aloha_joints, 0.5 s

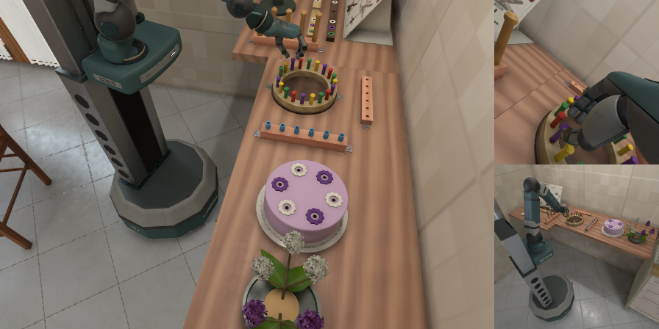R joints -25 15 128 -16 9, 538 241 961, 21 20 -96, 92 29 26, 19, tips 15 31 124, 21 64 125, 4 64 126. Torso joints 589. Base. Camera 804 -607 1537, -27 53 -80, 89 45 0
[-0.430, 0.267, 2.230, -0.274, 0.154, 0.19, 0.015, 0.031, 0.124, 0.021, 0.064, 0.125, 0.004, 0.064, 0.126, 0.589, 0.000, 0.000, 0.000]

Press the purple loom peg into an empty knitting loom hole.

[-0.433, 0.268, 2.196, -0.191, 0.125, 0.08, 0.015, 0.035, 0.124, 0.021, 0.058, 0.125, 0.004, 0.058, 0.126, 0.589, 0.000, 0.000, 0.000]
